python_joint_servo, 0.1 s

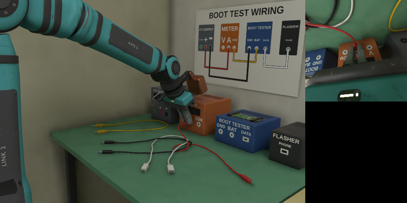R joints -27 -3 116 -8 39 16, 647 270 51, 47 13 -87, -27 96 0, 9. Camera 153 -618 344, 36 91 -22, 93 -37 0
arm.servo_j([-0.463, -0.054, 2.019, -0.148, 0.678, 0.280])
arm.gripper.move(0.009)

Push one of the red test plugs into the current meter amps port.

arm.servo_j([-0.463, -0.053, 2.022, -0.157, 0.657, 0.286])
arm.gripper.move(0.000)
